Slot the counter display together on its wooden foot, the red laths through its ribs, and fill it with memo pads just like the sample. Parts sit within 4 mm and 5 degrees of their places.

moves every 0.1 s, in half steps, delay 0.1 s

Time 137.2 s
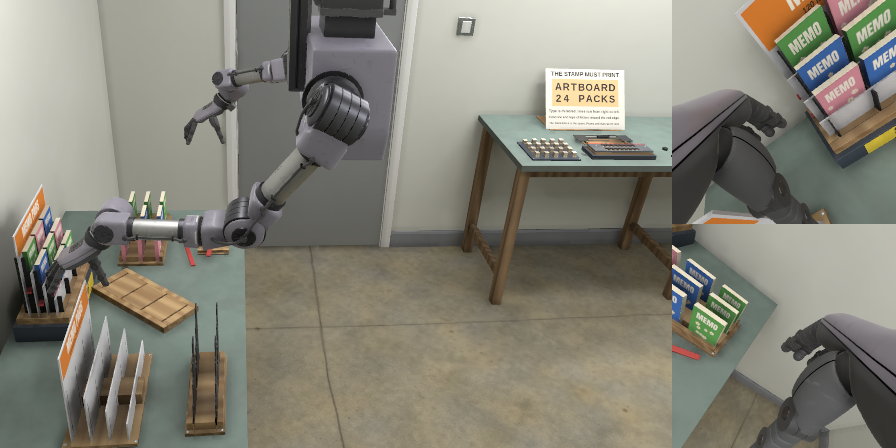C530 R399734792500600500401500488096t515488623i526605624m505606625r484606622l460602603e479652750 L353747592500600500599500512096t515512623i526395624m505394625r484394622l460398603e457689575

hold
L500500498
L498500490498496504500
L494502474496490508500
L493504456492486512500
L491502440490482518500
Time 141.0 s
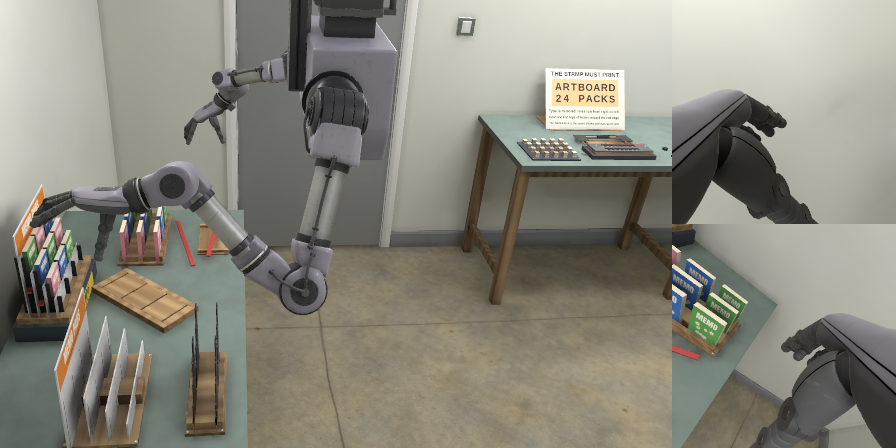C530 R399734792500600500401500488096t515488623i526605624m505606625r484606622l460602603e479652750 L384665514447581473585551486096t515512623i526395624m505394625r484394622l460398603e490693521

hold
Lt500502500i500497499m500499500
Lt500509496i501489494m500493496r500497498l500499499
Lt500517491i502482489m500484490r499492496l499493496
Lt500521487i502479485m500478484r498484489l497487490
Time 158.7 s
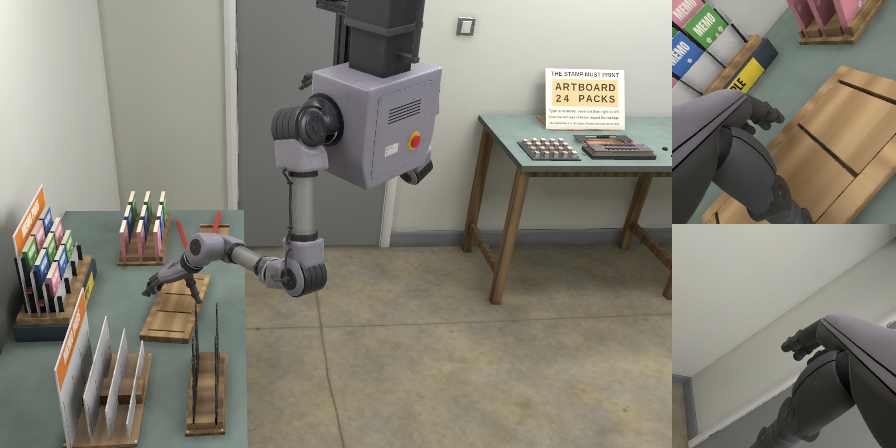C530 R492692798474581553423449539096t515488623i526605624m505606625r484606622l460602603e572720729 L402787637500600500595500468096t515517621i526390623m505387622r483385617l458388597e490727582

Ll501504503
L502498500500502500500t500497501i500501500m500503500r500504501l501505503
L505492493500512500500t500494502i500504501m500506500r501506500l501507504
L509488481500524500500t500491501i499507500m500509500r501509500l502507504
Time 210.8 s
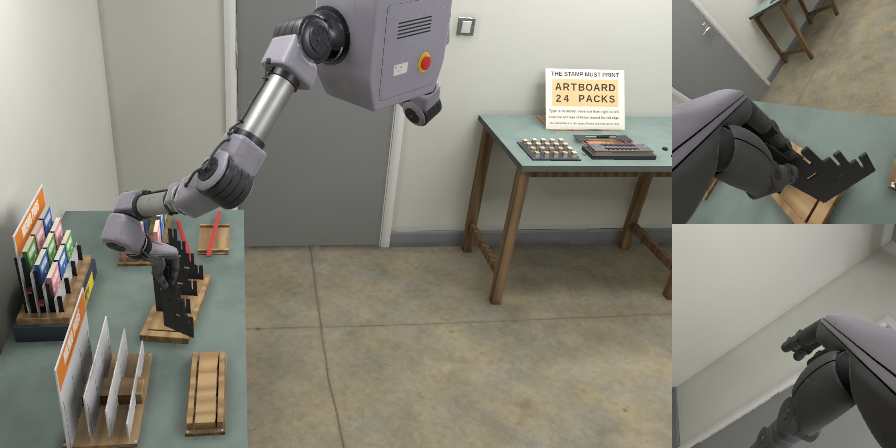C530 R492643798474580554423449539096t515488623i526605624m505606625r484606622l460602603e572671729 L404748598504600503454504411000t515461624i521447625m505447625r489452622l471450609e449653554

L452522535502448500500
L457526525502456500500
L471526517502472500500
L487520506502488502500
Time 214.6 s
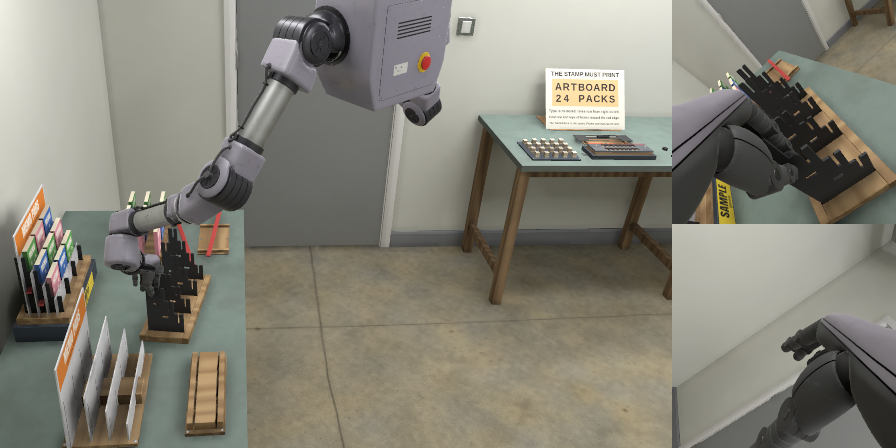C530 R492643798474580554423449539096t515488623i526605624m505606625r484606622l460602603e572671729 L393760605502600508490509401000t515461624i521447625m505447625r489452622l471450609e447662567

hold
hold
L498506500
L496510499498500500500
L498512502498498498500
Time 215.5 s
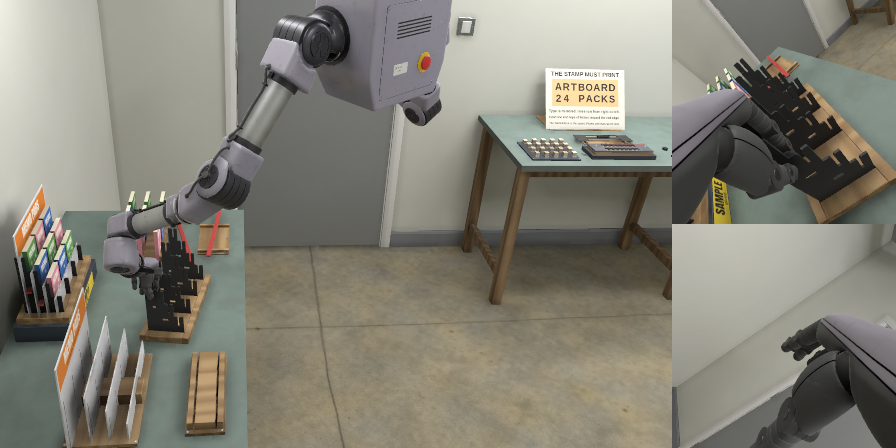C530 R492643798474580554423449539096t515488623i526605624m505606625r484606622l460602603e572671729 L392762606503600507491508401000t515461624i521447625m505447625r489452622l471450609e446663571

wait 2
Lt501494498m500503499
L500500500t500498499i500502499m500501499
L500498500t500501500i500499500m500499500
L500498500r500499500l500499500
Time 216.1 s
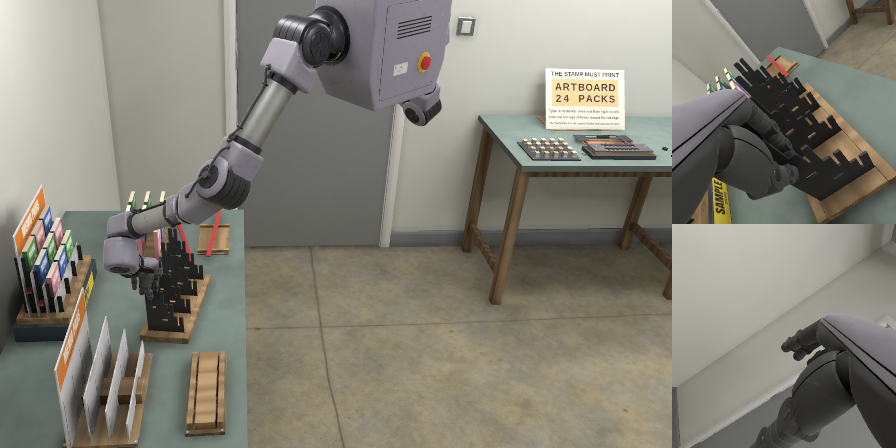C530 R492643798474581553423449539096t515488623i526605624m505606625r484606622l460602603e572671729 L392762606503600507491507401000t515462624i521447625m505447625r489452622l471450609e446663571

L500498500i500499500m500499500r500498500l500498500
L500496500t500501500i500499500m500499500
Lt500503500i500497500m500497500r500496500l499496500
Lt500507500i501493500m500492500r499492500l499495500
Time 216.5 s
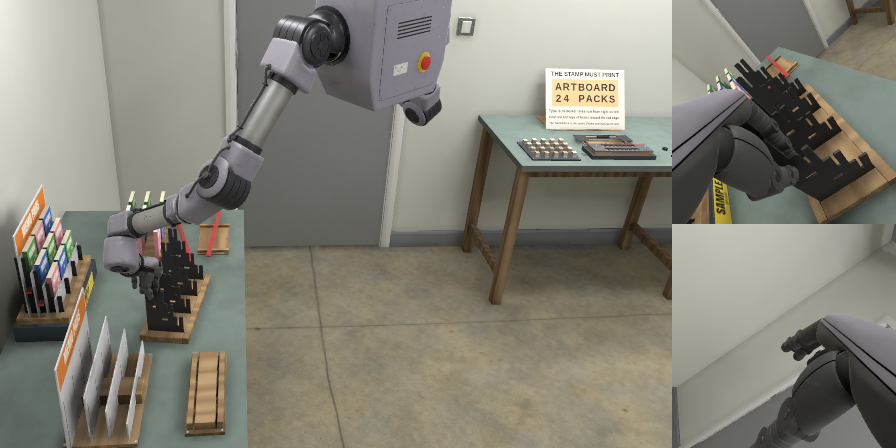C530 R492643798474581553423449539096t515488623i526605624m505606625r484606622l460602603e572671729 L392762606503600507491507401003t515463624i521445625m505445625r489450622l471448609e446663570

Lt500506500r499492500l498490500
Lt500503500r499491500l498491501
Li500499500m500499500l499494501
L500496500m500501500
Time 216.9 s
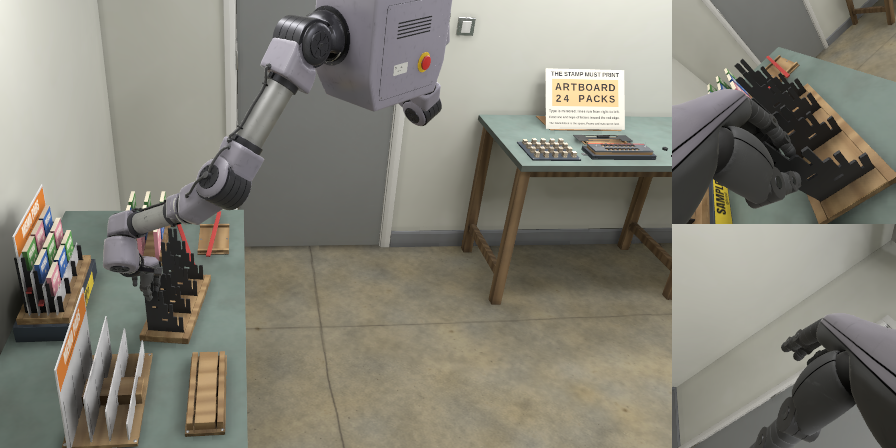C530 R492643798474580554423449539096t515488623i526605624m505606625r484606622l460602603e572671729 L392762606503600507491507401016t515468624i522438625m505438625r488440622l469438609e446663570

L500490500
L500482500
L500476500
L500474500
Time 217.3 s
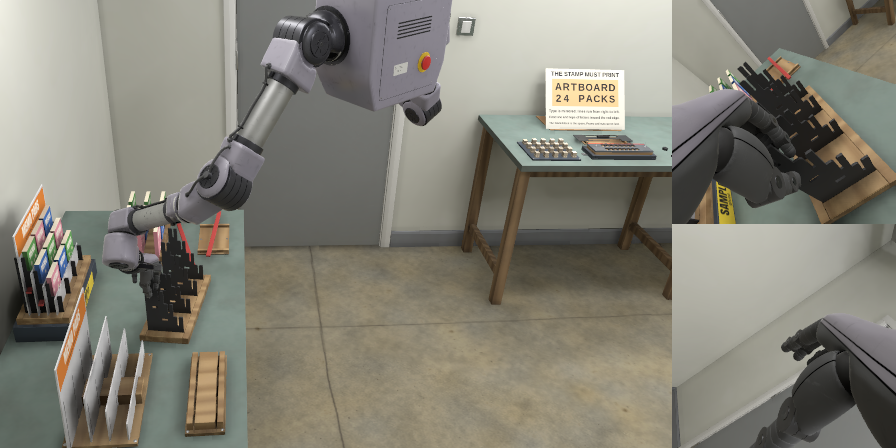C530 R492643798474581553423449539096t515488623i526605624m505606625r484606622l460602603e572671729 L392759606503600507491507401015t515468624i522438625m505439625r488438622l469437610e447662567

L500474500
L500472500
L500472500
L500472500
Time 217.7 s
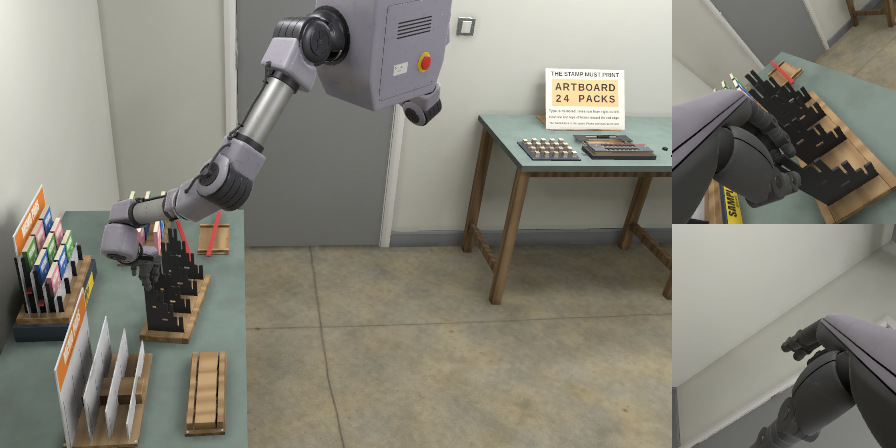C530 R492643798474581553423449539096t515488623i526605624m505606625r484606622l460602603e572671729 L392753606503600507491507401015t515468624i522438625m505439625r488438622l469437610e448659562

L500474500
L493472503500496500500
L485472504502492500500
L477470506502486500500
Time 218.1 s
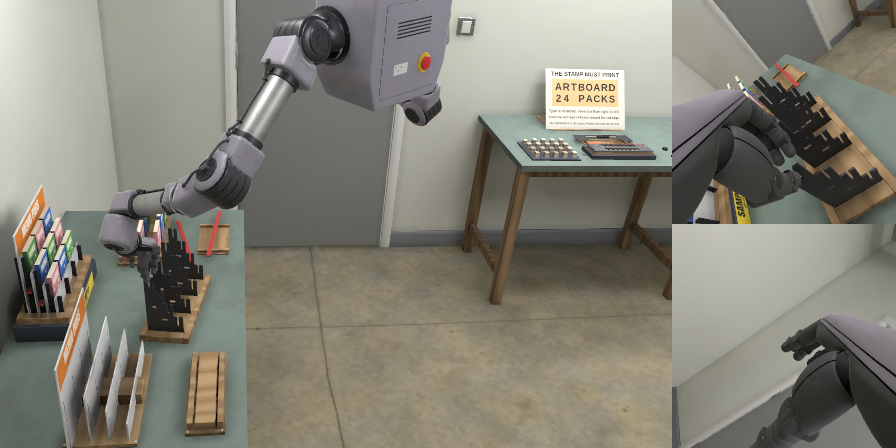C530 R492643798474581553423449539096t515488623i526605624m505606625r484606622l460602603e572671729 L391747606503600507493507401015t515468624i522438625m505439625r488438622l469437610e447654556

L470470507502480500500
L464468508502478502500
L460464510502474502500
L448452510502466502500
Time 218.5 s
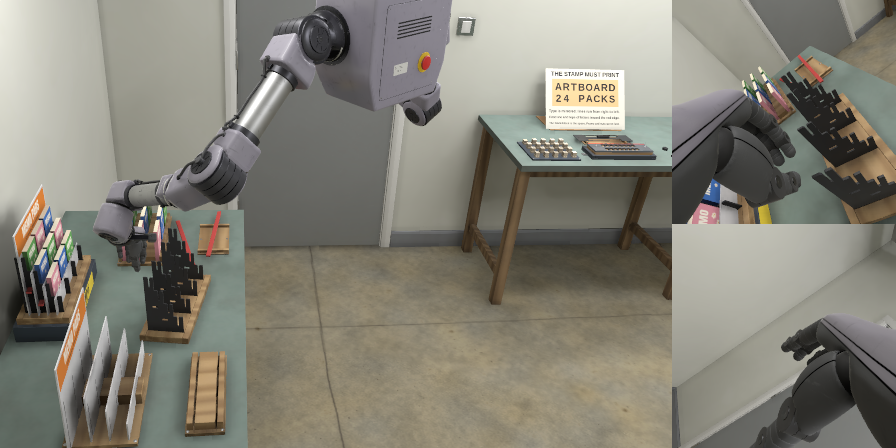C530 R492643798474581553423449539096t515488623i526605624m505606625r484606622l460602603e572671729 L384740607501600508508508401015t515468624i522438625m505439625r488438622l469437610e445650553

L433440513503458505500
L419430513505448505500
L411422512507442505500
L408420507511440510500
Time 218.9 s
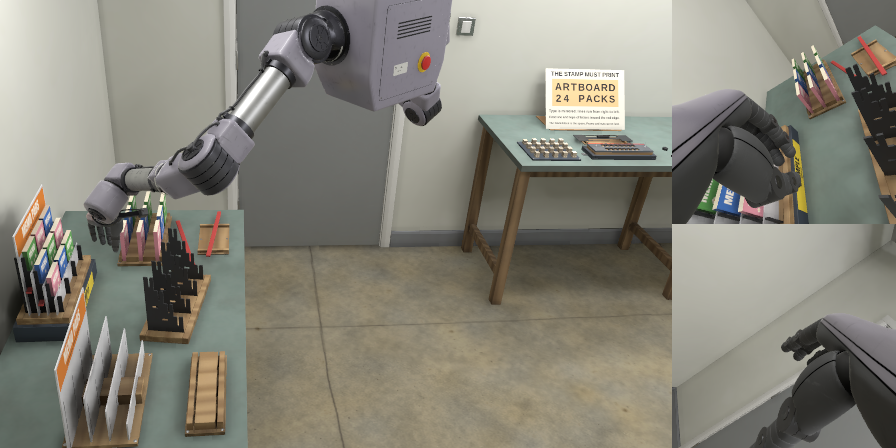C530 R492643798474581553423449539096t515488623i526605624m505606625r484606622l460602603e572671729 L369726610495599510541511410015t515468624i522438625m505439625r488438622l469437610e442643549

L413424500511442510500
L418426493512444512500
L417426486512444514500
L432440483510452514500
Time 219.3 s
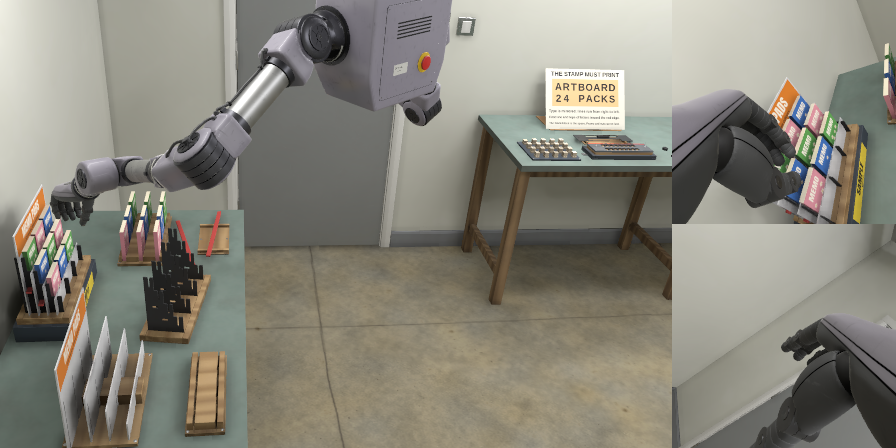C530 R492643798474580553423449539096t515488623i526605624m505606625r484606622l460602603e572671729 L349709610483598514574522436015t515468624i522438625m505439625r488438622l469437610e440639547

L450456486508464512500
L471476489505480509500
L489494494501492504500
L496502497
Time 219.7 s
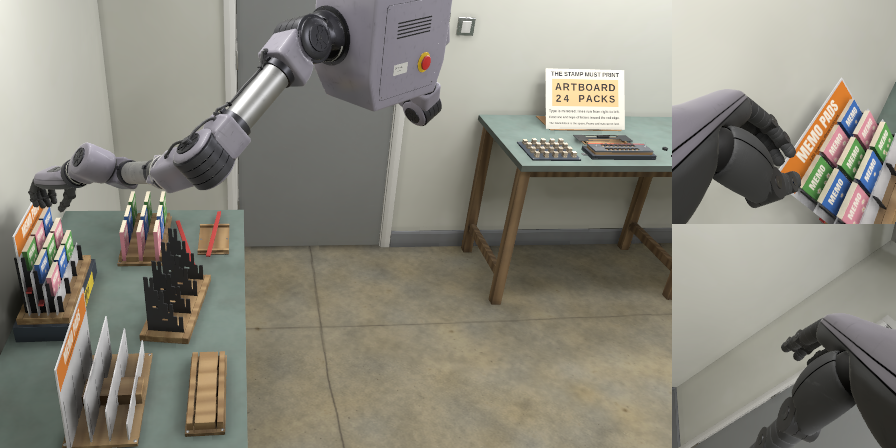C530 R492643798474581553423449539096t515488623i526605624m505606625r484606622l460602603e572671729 L340701607474596514584530455015t515468624i522438625m505439625r488438622l469437610e440640548

hold
hold
L500500500 B496499502
B487495506
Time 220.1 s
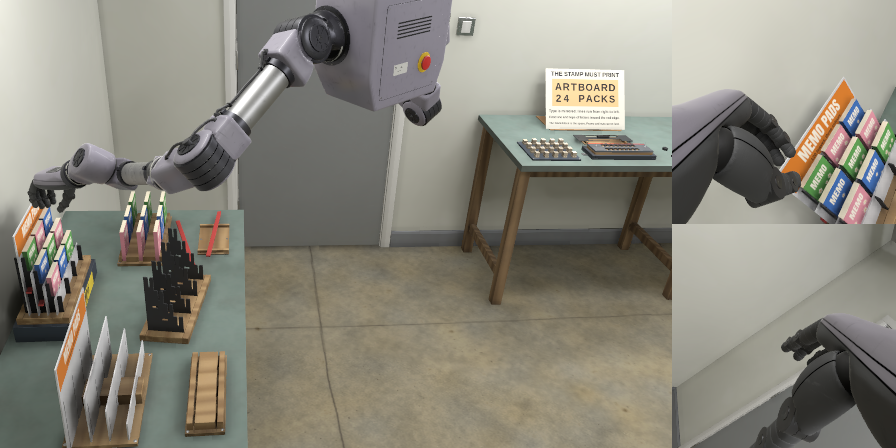C530 R492643798474580554423449539096t515488623i526605624m505606625r484606622l460602603e572671729 L340701607474595514584530455015t515468624i522438625m505439625r488438622l469437610e440640548

B474489511
B463484516
B454480520
B447477523
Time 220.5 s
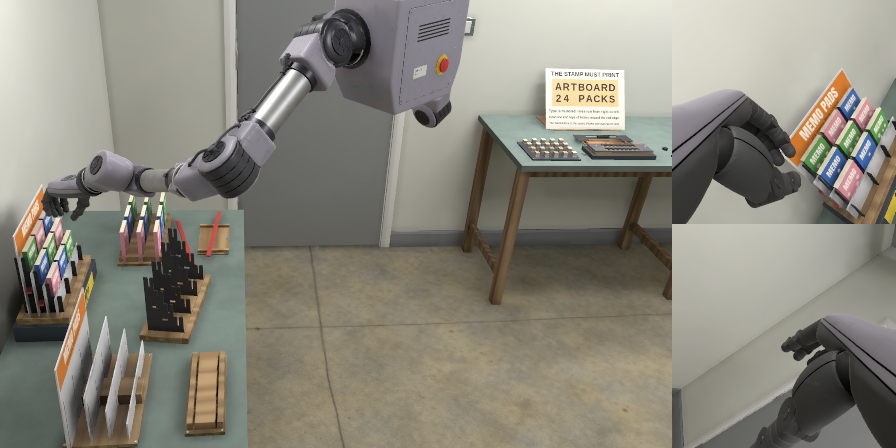C530 R499643792472581552422449536096t515488623i526605624m505606625r484606622l460602603e579671727 L354701595473596513586530458015t515468624i522438625m505439625r488438622l469437610e453640542

B443475525
B443475525
B444476524
B448478522
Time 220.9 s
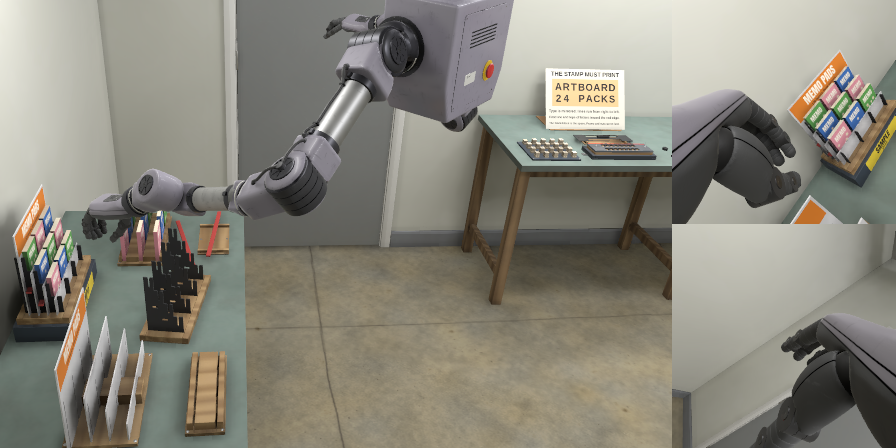C530 R513643780469581550419449530096t515488623i526605624m505606625r484606622l460602603e598671721 L383701573472595511589530465015t515468624i522438625m505439625r488438622l469437610e485640528

B455481520
B465485516
B475489511
B487494506
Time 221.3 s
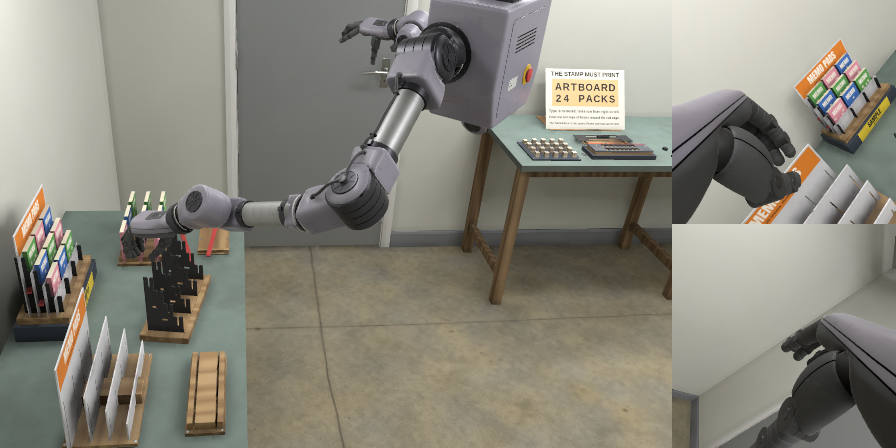C530 R525643772466581548418450526096t515488623i526605624m505606625r484606622l460602603e613671718 L407701558472596509591530470015t515468624i522438625m505439625r488438622l469437610e513640518

hold
hold
hold
hold
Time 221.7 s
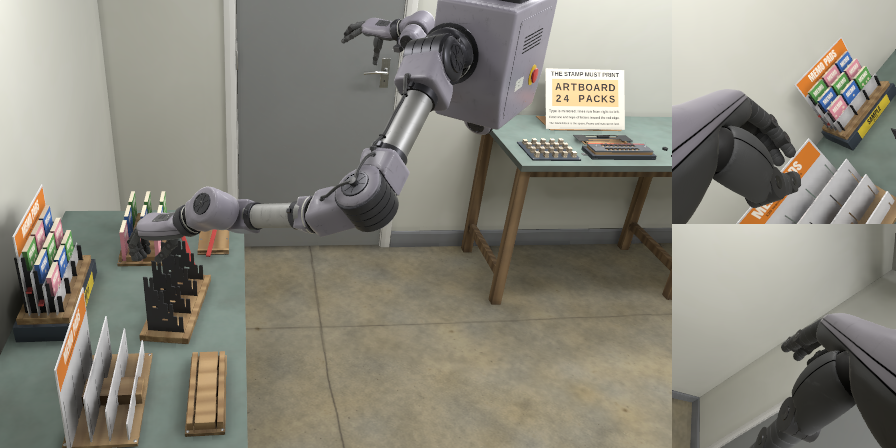C530 R525643772465580548418449525096t515488623i526605624m505606625r484606622l460602603e616671718 L408701557472595509591530471015t515468624i522438625m505439625r488438622l469437610e518640517

hold
hold
R500504500 L500504500
R500510500e500512500 L500512500e500512500
R500520500e499520502 L500520500e499518497
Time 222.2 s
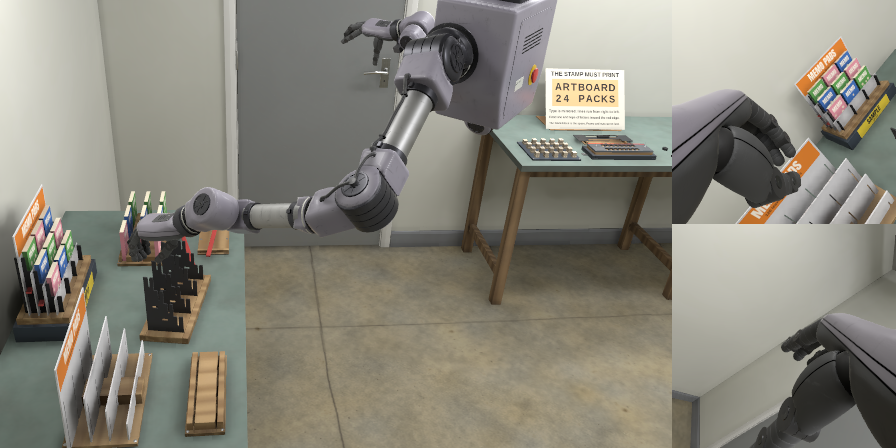C530 R525643772465580548418449525096t515488623i526605624m505606625r484606622l460602603e616671718 L409702557472595509591530470015t515468624i522438625m505439625r488438622l469437610e518641517

R500526500e499528502 L500526500e499524497
R500532500e500534500 L500532500e500532500
R500538500e500538500 L500538500e500540500
R500546500e501542496 L500546500e501548504
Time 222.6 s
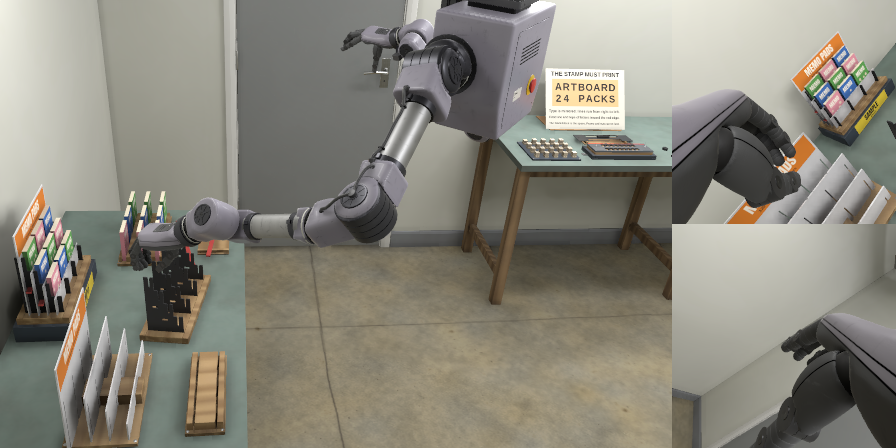C530 R525650772465580548418449525096t515488623i526605624m505606625r484606622l460602603e616677718 L409708557472595509591530470015t515468624i522438625m505439625r488438622l469437610e518646517

R500552500e504544495 L500550500e502552507
R500548500e504544495 L500548500e502550505
R500542500e500540500 L500542500e499542502
R500542500e500540500 L500542500e500542500
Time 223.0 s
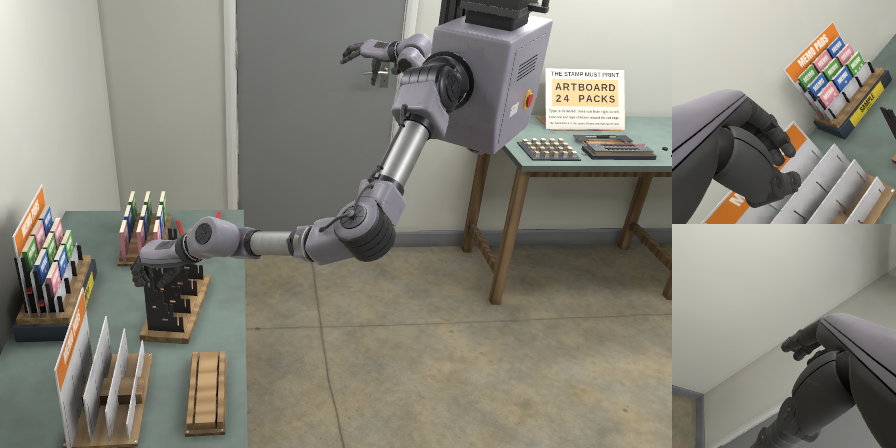C530 R525660772465580548418449525096t515488623i526605624m505606625r484606622l460602603e617686717 L409719557472595509591530471015t515468624i522438625m505439625r488438622l469437610e518657518

R500542500e500542500 L500542500e500542500
R500542500e500542500 L500542500e500542500
R500540500e499540502 L500538500e499540497
R500540500e500542500 L500540500e500540500
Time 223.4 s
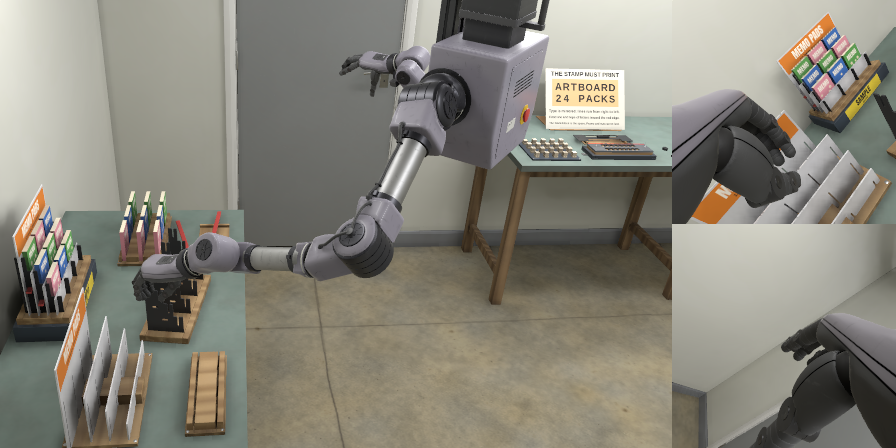C530 R525670772465580548418449525096t515488623i526605624m505606625r484606622l460602603e617695717 L409728557472595509591530471015t515468624i522438625m505439625r488438622l469437610e518666518

R500538500e500540500 L500540500e500540500
R500540500e500540500 L500540500e500540500
R500542500e501540498 L500540500e500542500
R500540500e500540500 L500540500e500540500
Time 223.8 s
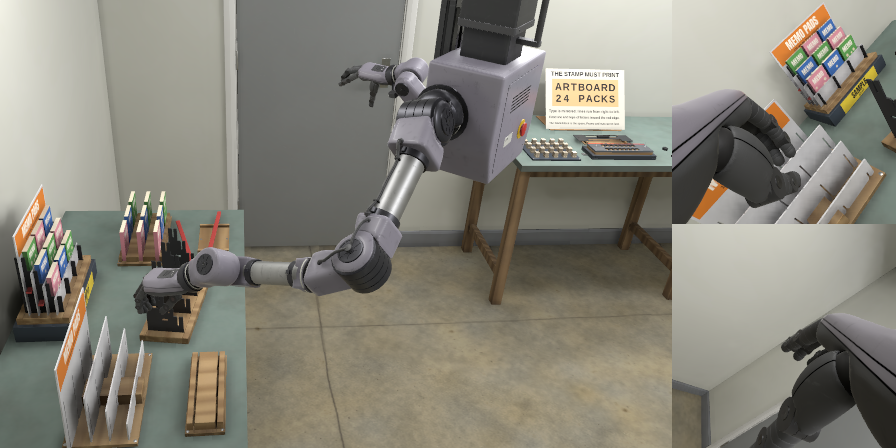C530 R525678772465580548418449525096t515488623i526605624m505606625r484606622l460602603e617704717 L409737557472595509591530471015t515468624i522438625m505439625r488438622l469437610e518675518

R500540500e499540502 L500540500e500540500
R500538500e499540502 L500538500e499540497
R500542500e500542500 L500542500e500542500
R500540500e500542500 L500542500e500542500
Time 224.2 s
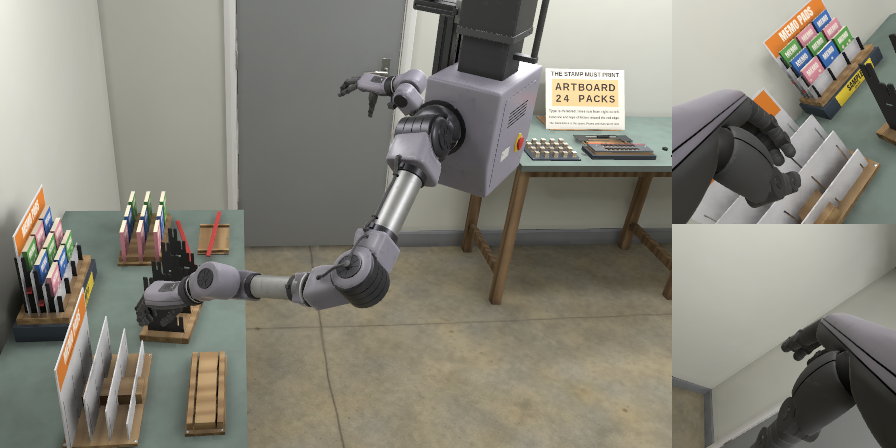C530 R525687772465580548418449525096t515488623i526605624m505606625r484606622l460602603e617713717 L409745557472595509591530471015t515468624i522438625m505439625r488438622l469437610e518684518

R500544500e501542498 L500544500e499544502
R500540500e500540500 L500540500e500540500
R500540500e499542502 L500538500e499538497
R500538500e499540502 L500538500e499538497
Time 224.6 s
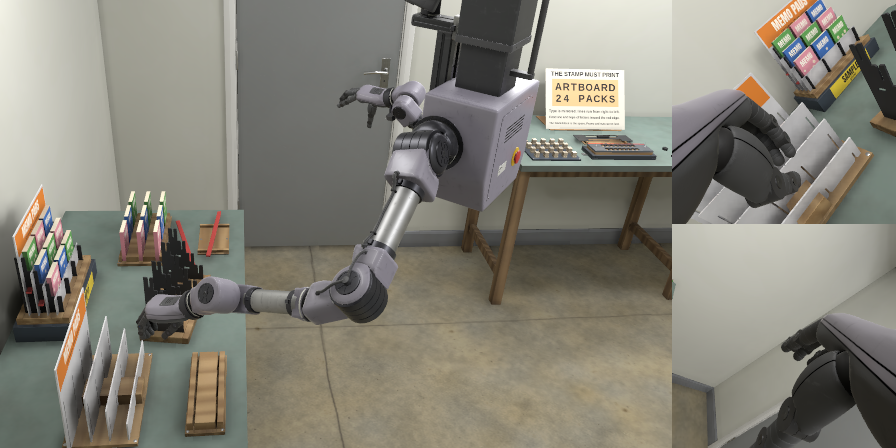C530 R526696772465581548418449525096t515488623i526605624m505606625r484606622l460602603e617722717 L409755557472596509591530471015t515468624i522438625m505439625r488438622l469437610e518693518

R500542500e500542500 L500542500e500542500
R500542500e500542500 L500542500e500544500
R500544500e501542498 L500544500e499544502
R500540500e500540500 L500540500e500542500
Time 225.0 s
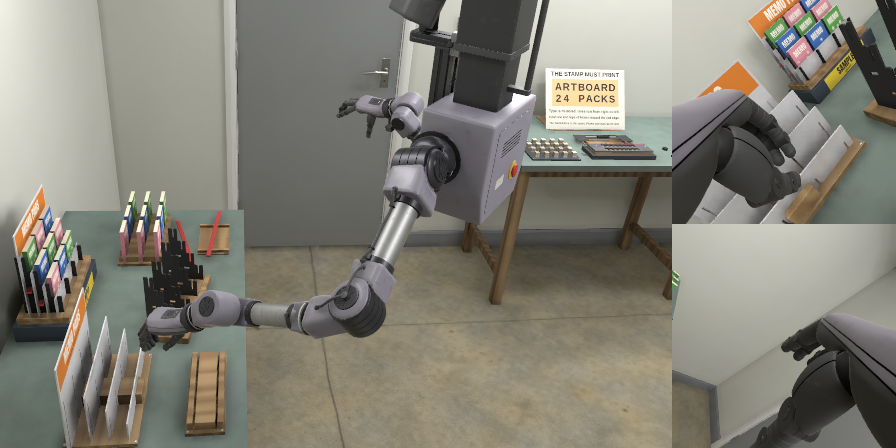C530 R525705772465580548418449525096t515488623i526605624m505606625r484606622l460602603e617731717 L409763557472595509591530471015t515468624i522438625m505439625r488438622l469437610e518702518

R500540500e500540500 L500540500e500540500
R500538500e499540502 L500538500e500538500
R500538500e500540500 L500538500e500538500
R500540500e500540500 L500540500e500540500
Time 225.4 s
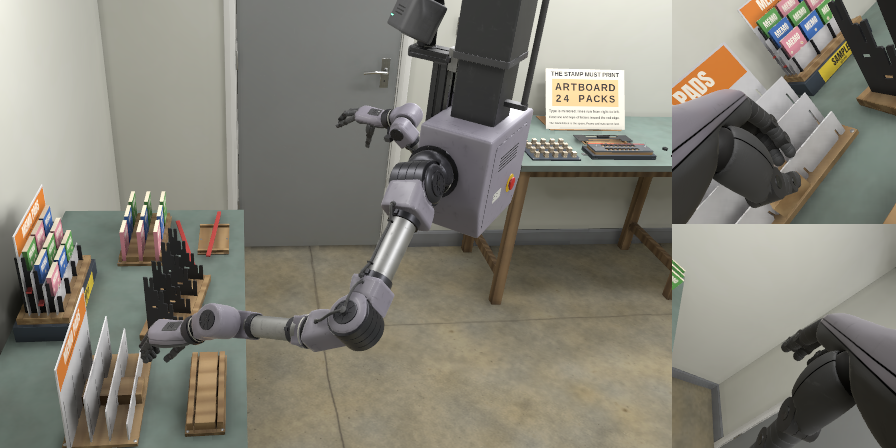C530 R525714772465580548418449525096t515488623i526605624m505606625r484606622l460602603e617740717 L409772557472595509591530471015t515468624i522438625m505439625r488438622l469437610e518711518

R500540500e500540500 L500540500e500540500
R500536500e497540501 L500536500e499536497
R500528500e495538507 L500528500e496528492
R500520500e495528507 L500520500e496518492
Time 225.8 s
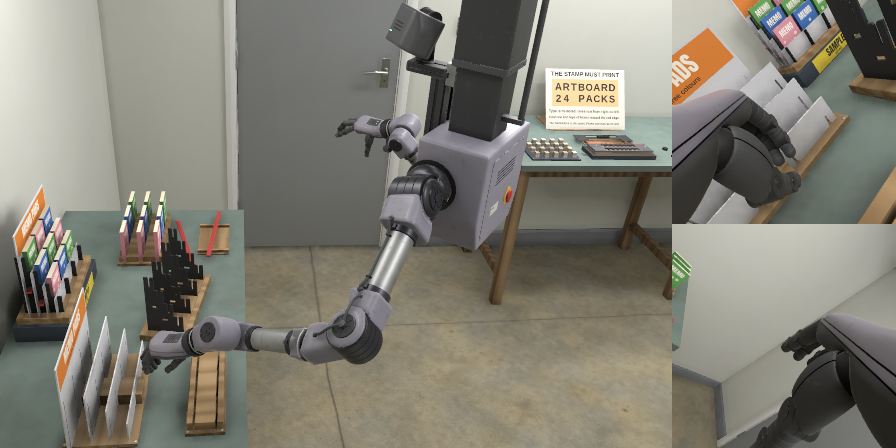C530 R526722772465581548418449525096t515488623i526605624m505606625r484606622l460602603e617748717 L409780557472596509591530471015t515468624i522438625m505439625r488438622l469437610e518719518

R500512500e499516502 L500514500e499514497
R500504500
L500502500
hold
